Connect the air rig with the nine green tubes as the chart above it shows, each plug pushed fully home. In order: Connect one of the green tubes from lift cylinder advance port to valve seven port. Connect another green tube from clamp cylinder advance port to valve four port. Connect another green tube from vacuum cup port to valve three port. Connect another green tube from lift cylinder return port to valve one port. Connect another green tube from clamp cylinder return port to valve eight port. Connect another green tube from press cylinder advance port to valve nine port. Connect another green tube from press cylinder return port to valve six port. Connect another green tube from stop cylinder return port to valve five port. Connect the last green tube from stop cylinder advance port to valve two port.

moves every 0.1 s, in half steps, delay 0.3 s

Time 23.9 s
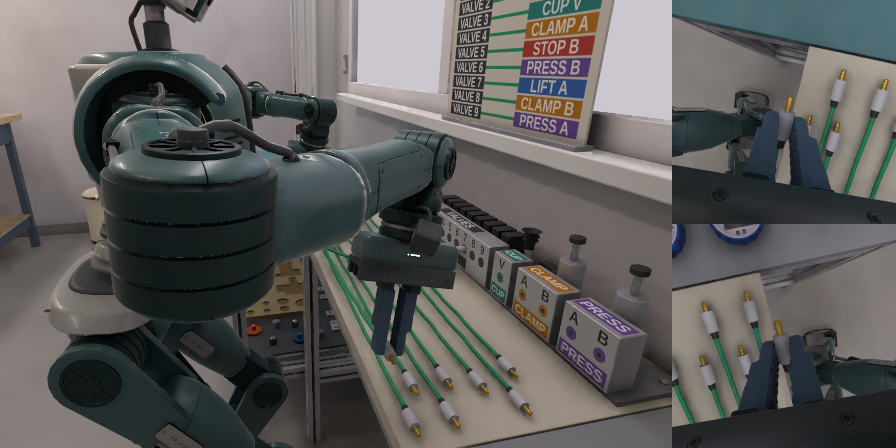C520 R513578354482595474406476477012e482521305 L474578516472595515594524523011e439524564

R490494526498468508500 L504492466498530510500e565486485
R509496533501466504500 L525496465497532505500e573482480
R528496538506466501500 L547498460495534497500e578474473
R542498539509468498500 L561500459494534492500e576464465
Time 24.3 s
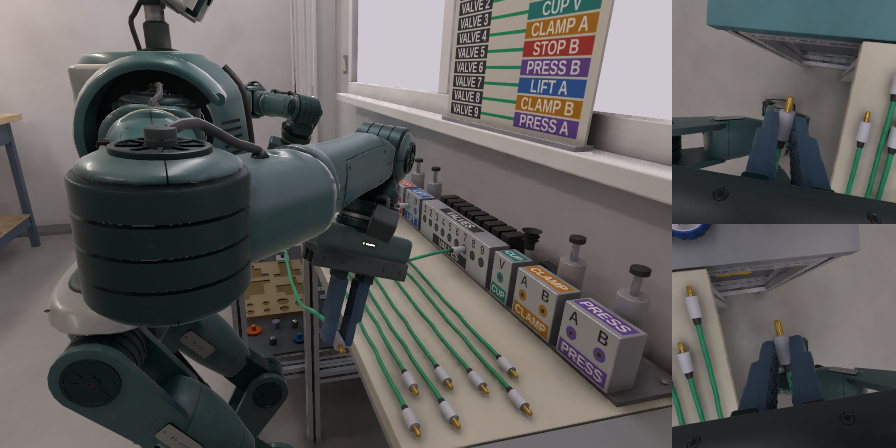C520 R501575356476592469411467469012e481521305 L464575509465592517594533512011e442523563

R551502537510466494500 L569502461494534492500e570472463
R554502533510466494500 L572502464494534492500
R556502534510464494500 L574500464492534490500
R556504534509464496500e527494517 L572502464492536490500
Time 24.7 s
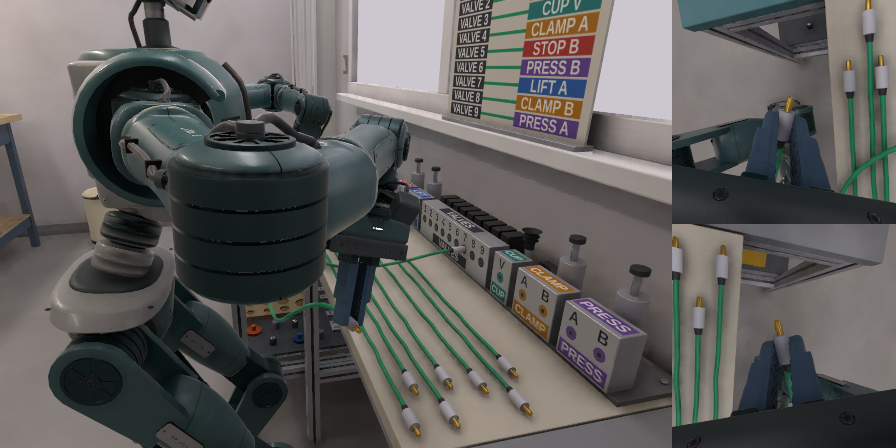C520 R506574363484593467423467446012e491521310 L473574501471593523593533486011e459517557

R556502534511464496500 L572502464494536490500
R554500533512466495500 L572502464494536490500
R554502533510464494500 L573502462492536490500
R554502533510464494500 L571502461492534490500
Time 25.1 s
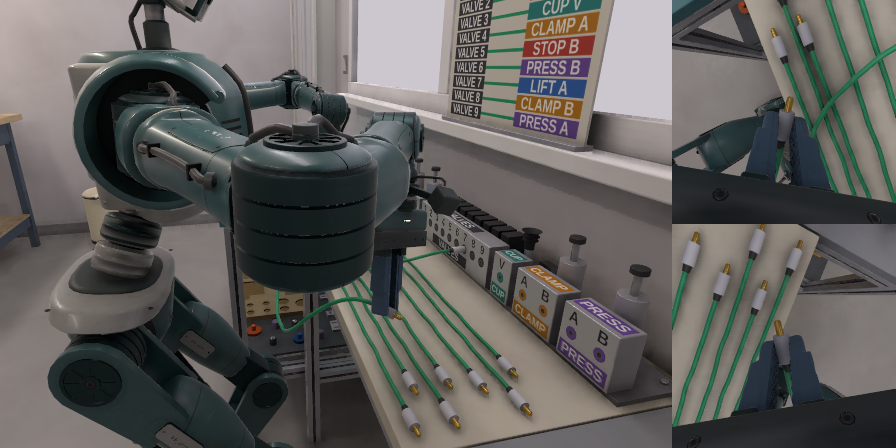C520 R518575371496595471439474425012e498521315 L489575492483596524588526460011e472516550

R553502535510466494500 L570502463494534490500
R553502535510464494500 L573502462494536490500e527492472
R553502535509464496500 L573502462492536490500e526496469
R553500535511464496500 L571500461492536490500e523500471
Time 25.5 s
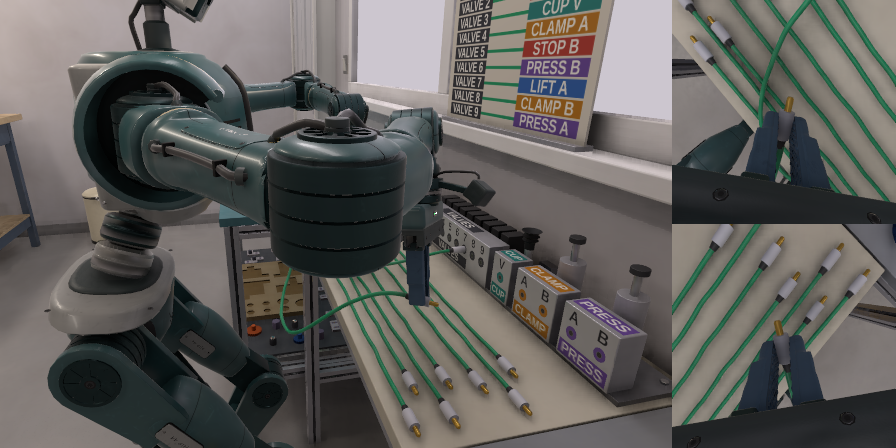C520 R530575378506597479461482409012e503521319 L505575484495597522576518437011e480516542

R551500535512466495500 L570502463494536492500
R551502535510466494500 L571500461494534490500e521512472
R553502535510466494500 L571502461492534490500e522522470
R554506533509466496500 L570506465494534492500e519516472
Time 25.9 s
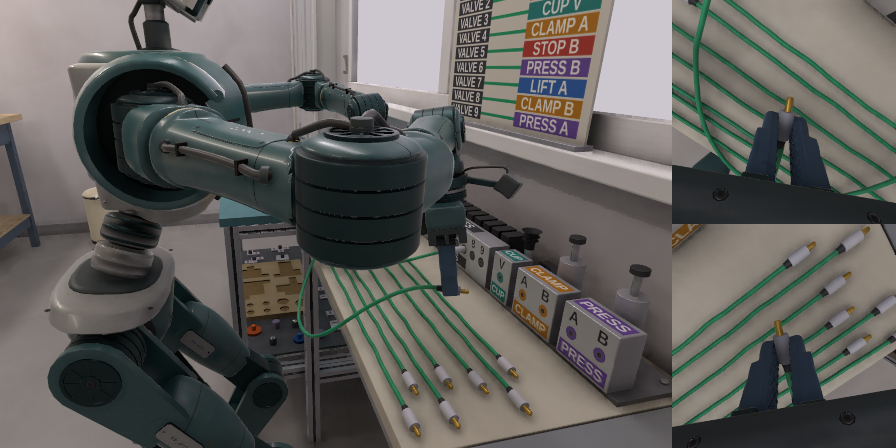C520 R542576386514598489487491401012e506522322 L521576475507598516556510418011e486516535

R551514529507470496500 L565514470494530492500
R544528523507478496500 L556526482496522493500
R539536518 L544538496
R531538509500498500500 L532540504
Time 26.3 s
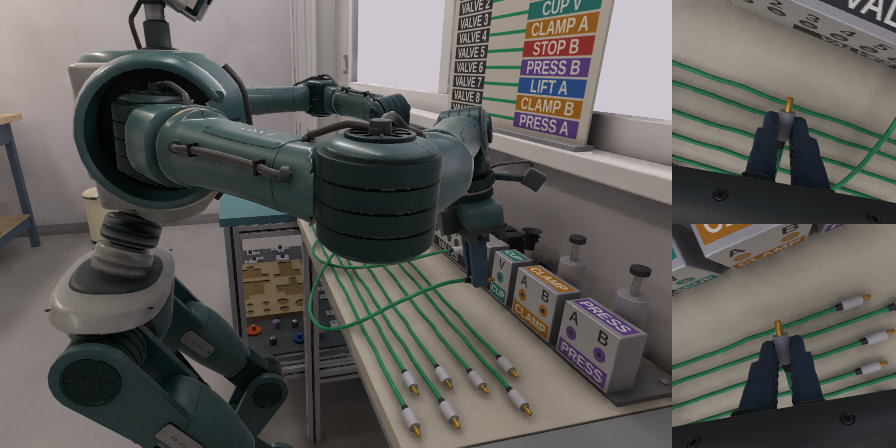C520 R554576394519598501513498401012e510523326 L537577467516598508533503406011e491519528

R521530505 L521530505
R510518502 L511518505
R504506501
hold
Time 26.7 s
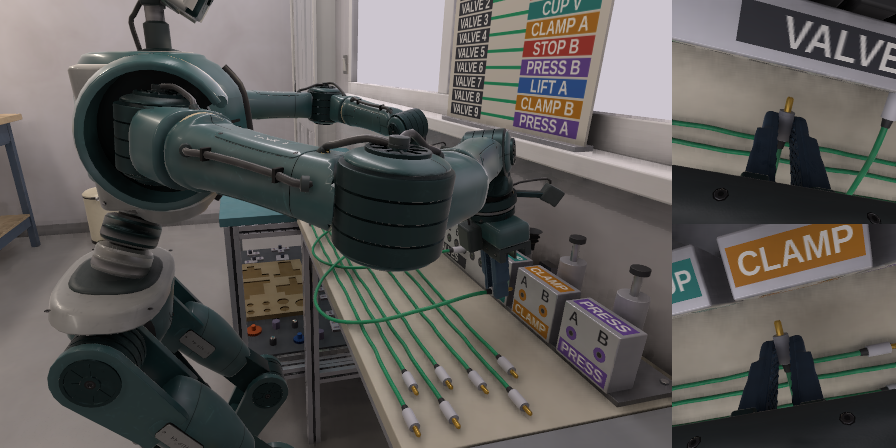C520 R563584398520598505523501403012e513526330 L547584465520598505523500403011e493524524

hold
hold
R503500503 L506498499
R509500506 L511498498
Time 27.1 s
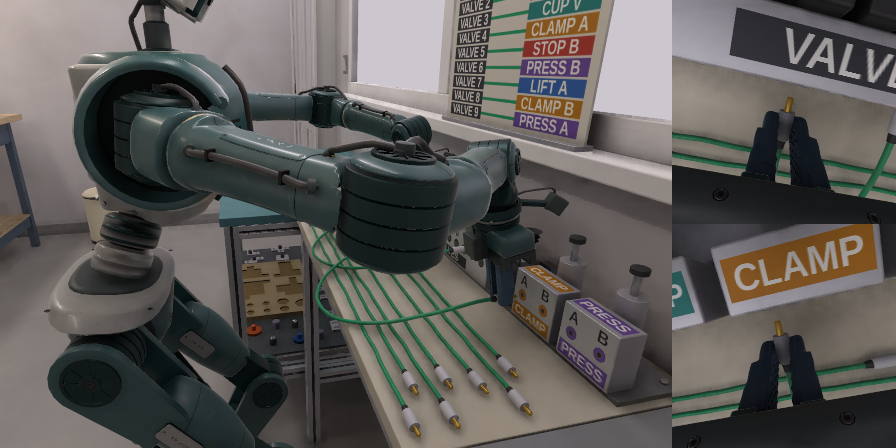C520 R564586398520598505523501403012e513527331 L548586465520598505524500403011e493525524

R511500505 L512500501
R510498502 L512500503
R510498502 L510500502
R512500503 L512500503
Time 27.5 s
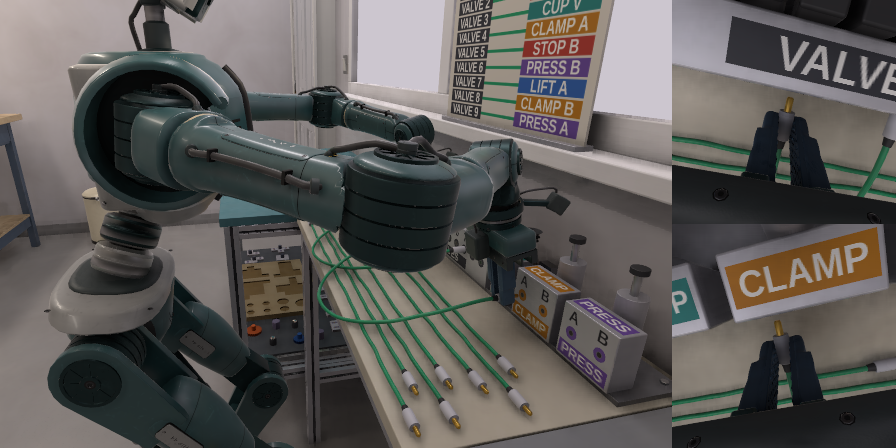C520 R565586399520598505523501403012e514527332 L550586465520598505523500403011e494525523

R514500503 L514500503
R518500504 L518500504
R521500505 L523500506
R523500506 L523500506
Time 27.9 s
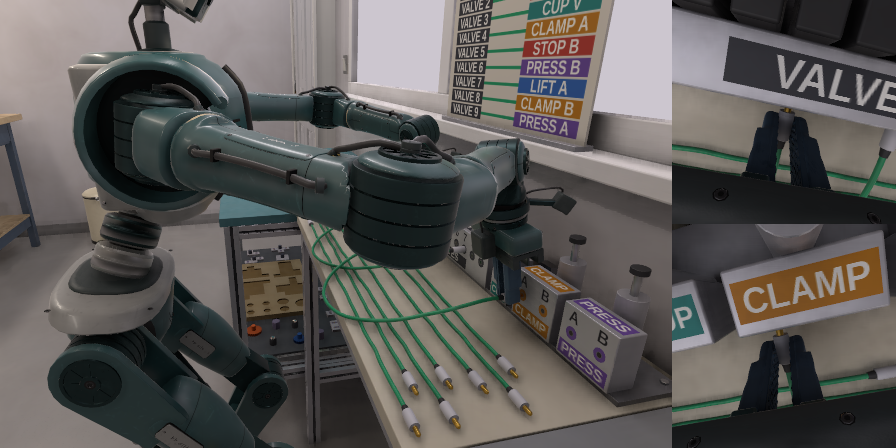C520 R568586399520598505523500403012e515527334 L552586466520598505524500403011e494525522

R521500505 L523500506
R518500504 L518500504
R506500501 L508500502
R502500500 L504500501
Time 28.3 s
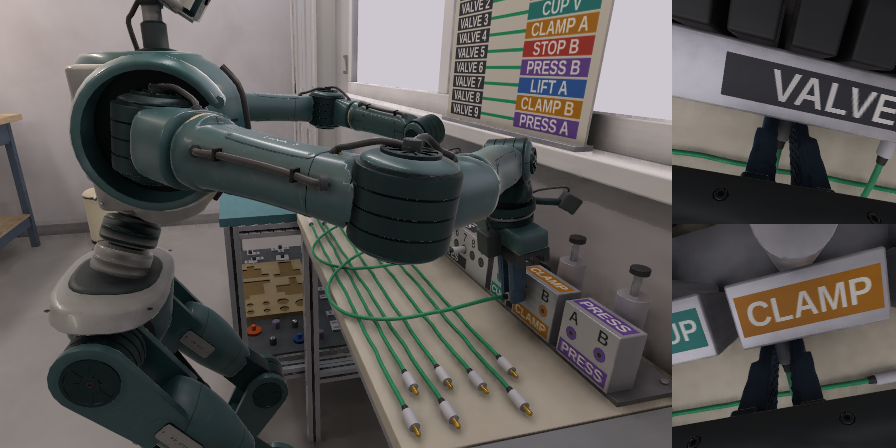C520 R570586400519598505523500403012e516528336 L554586466518598505524500403011e495525520

R498500500 L500500500
R496500499 L498500500
hold
hold
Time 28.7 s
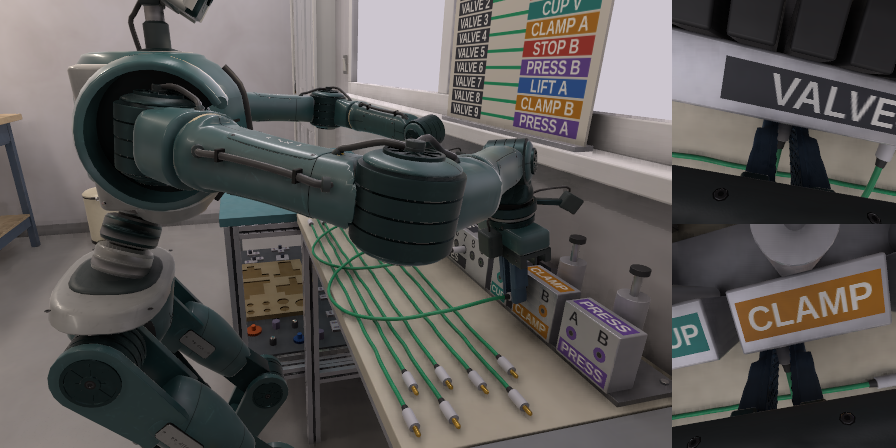C520 R570586400520598505523500403012e516528336 L554586466519598505524500403011e495525521

hold
hold
L496500499
hold
hold
L500498500500500500500
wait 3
R496500499500500500510 L498500500500500500510
R496500499500500500508 L498500500500500500508
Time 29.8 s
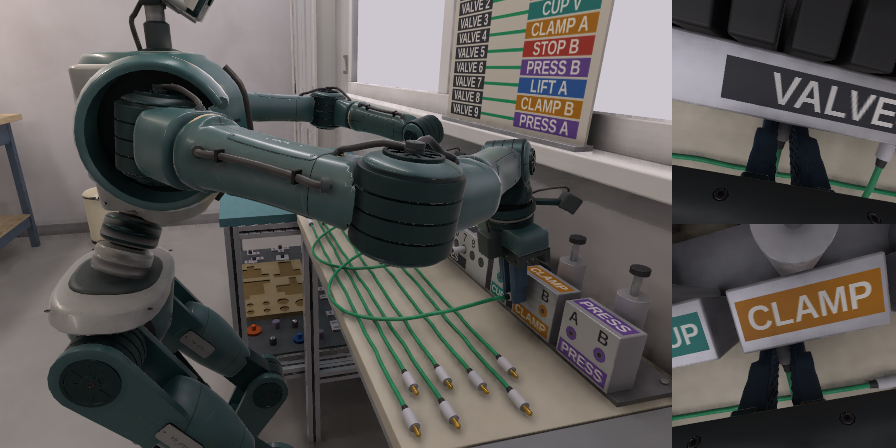C520 R570586400521598505523501403012e516528335 L554586466520598505524500403011e494525521

hold
R500500500
R498494500 L498492500
R492476498 L490476498
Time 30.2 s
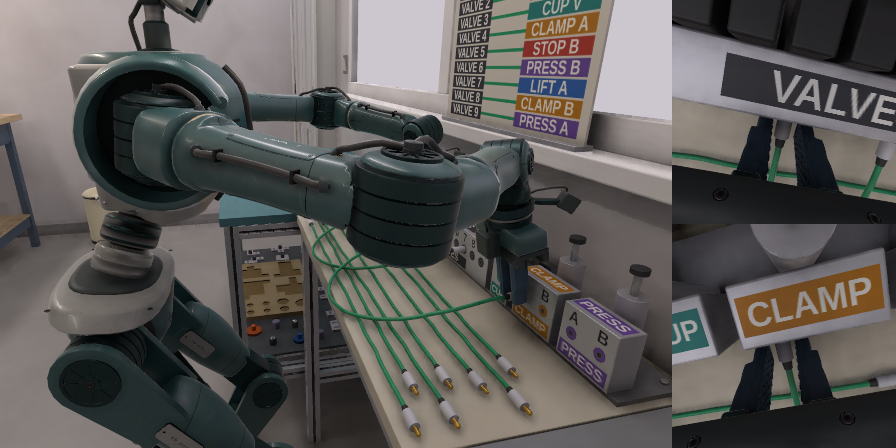C520 R569586400521598506523501403020e516528335 L554586466520598505524500403019e494525521

R486466497500504500500 L481460495500496500500
R485466494500516500500 L470454495500482500500
R485472494500528502500 L467456502500470500500
R485476494500532500500 L466468521500466502500
